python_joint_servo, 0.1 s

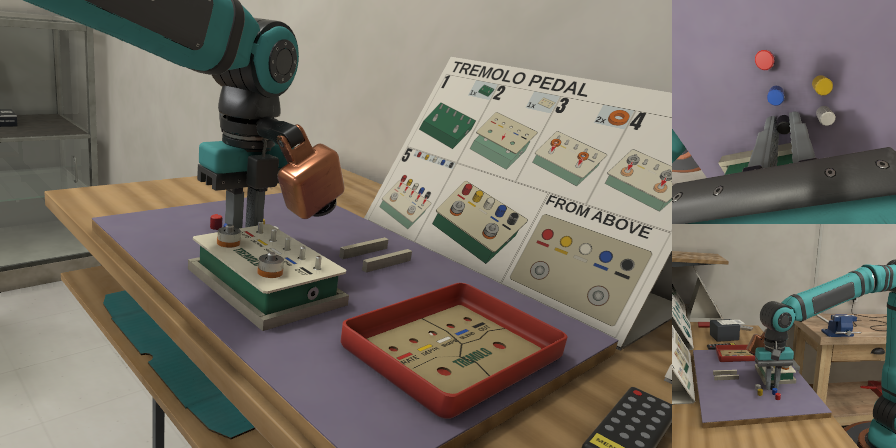R joints -25 5 103 0 72 106, 639 264 31, 0 0 -100, 99 14 0, 15. Camera 354 -377 312, 52 78 -34, 85 -52 11
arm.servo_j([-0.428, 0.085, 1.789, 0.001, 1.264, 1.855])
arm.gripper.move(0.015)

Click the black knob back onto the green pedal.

arm.servo_j([-0.427, 0.080, 1.771, 0.001, 1.287, 1.854])
arm.gripper.move(0.000)
